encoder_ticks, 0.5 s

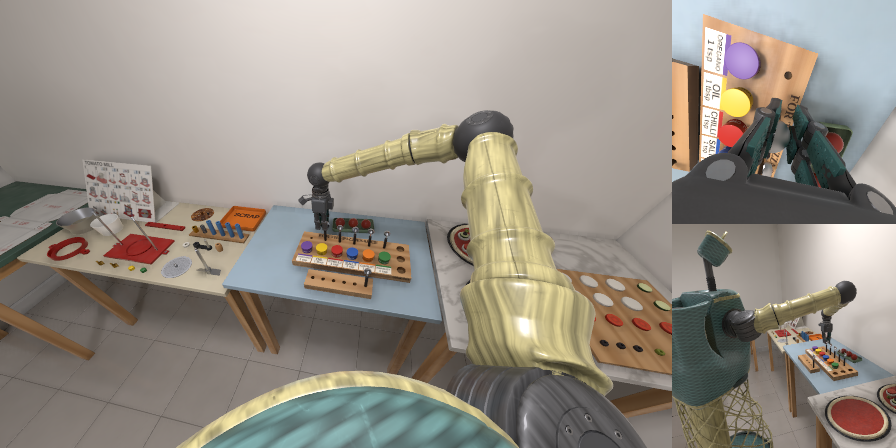R joints 110 42 51 94 -76 -64 -12, 800 -272 117, 0 0 -100, 82 -57 0, 18. Torso joints 705. Base. Head -24 41. Camera 127 -35 741, 69 -31 -66, -41 -91 0
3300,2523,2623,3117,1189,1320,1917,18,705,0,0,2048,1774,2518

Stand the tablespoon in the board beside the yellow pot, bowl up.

3303,2524,2622,3119,1190,1319,1917,38,705,0,0,2048,1775,2517
